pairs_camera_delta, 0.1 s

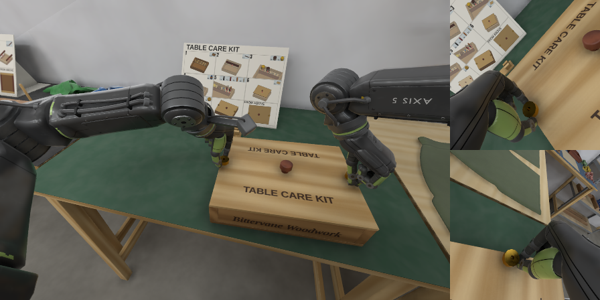R 297 70 439, 1 77 63, 87 30 -38, 0, tips 14 43 125, 17 53 126, 6 44 69, -10 41 62, -21 40 56. L -7 21 494, 0 78 63, -43 57 -70, 14, tips 16 -27 124, 15 -68 125, 7 -44 69, -10 -42 62, -21 -41 56. Base. Camera 416, 0 -78 -63

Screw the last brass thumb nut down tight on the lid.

R: position x=+0 y=+6 z=+3 rotation rx=-0.6 ry=-0.2 rz=+0.0 thumb thumb_x=+2 thumb_y=+5 thumb_z=-1 index index_x=+1 index_y=-7 index_z=-2 middle middle_x=+0 middle_y=+0 middle_z=+0 little little_x=+0 little_y=+0 little_z=+0 | L: position x=+0 y=+0 z=+0 rotation rx=+0.0 ry=-0.1 rz=+0.1 grip=-14 thumb thumb_x=-1 thumb_y=-12 thumb_z=-2 index index_x=+1 index_y=+12 index_z=-2 middle middle_x=+0 middle_y=+0 middle_z=+0 ring ring_x=+0 ring_y=+0 ring_z=-1 little little_x=+0 little_y=+0 little_z=+0 | base forward=+0 left=+0 turn_left=+0.0
